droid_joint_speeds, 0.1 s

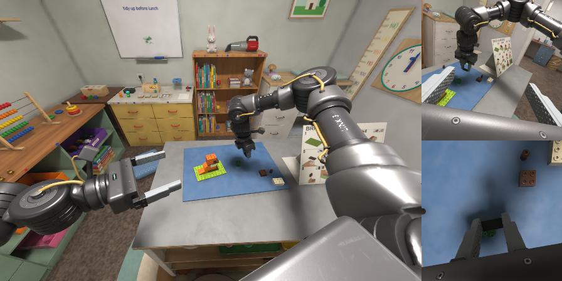R joints 107 36 -128 93 -76 2 57, 540 -414 889, -1 -31 -95, -100 5 0, 31. L joints 61 36 -51 142 -38 -16 -83, 379 -21 1133, 14 -98 -13, -99 -15 7, 110. Torso joints 701. Base. Camera 129 -33 1412, 71 -30 -64, -39 -92 0

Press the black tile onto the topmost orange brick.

[0.22, -0.58, -0.14, -0.07, 0.11, 0.43, 0.37, 0.82, -0.01, -0.01, 0.00, 0.00, 0.00, -0.01, -0.01, 0.00, 0.003, 0.000, 0.000, 0.00]
